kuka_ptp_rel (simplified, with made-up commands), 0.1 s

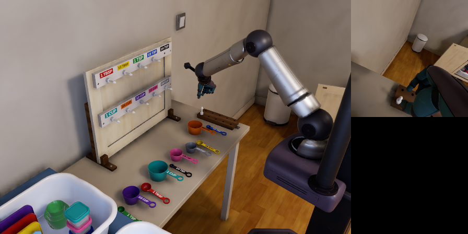R joints -1 50 -7 76 134 -41 -65, 698 -131 152, 26 4 -96, 16 -99 0, 10, tips 15 29 124, 15 65 125, 7 43 74, -10 40 66, -22 39 60. Torso joints 649. Base. Camera -231 987 904, 60 -60 -52, -70 -71 1

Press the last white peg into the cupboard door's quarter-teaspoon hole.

PTP_REL {A1 0.47, A2 3.23, A3 0.45, A4 -3.98, A5 0.65, A6 -3.17, A7 -3.27}
GRIP(9.1)
